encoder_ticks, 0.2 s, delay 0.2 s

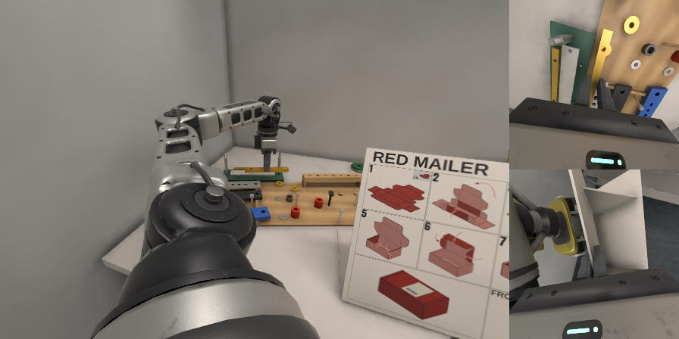R joints 129 50 -116 126 -31 74 -25, 242 -110 174, -46 35 -81, 87 0 -50, 3. L joints 69 99 -67 75 -87 93 -39, 279 655 84, 0 0 -100, -25 -97 0, 13. Torso joints 325. Base. Head 74 29. Camera 66 87 405, 25 84 -48, 96 -28 0
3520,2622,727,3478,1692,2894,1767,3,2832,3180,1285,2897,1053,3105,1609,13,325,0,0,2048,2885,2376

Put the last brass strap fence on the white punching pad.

3520,2622,727,3475,1695,2898,1765,0,2855,3203,1208,2803,1073,3062,1471,0,325,0,0,2048,2885,2376
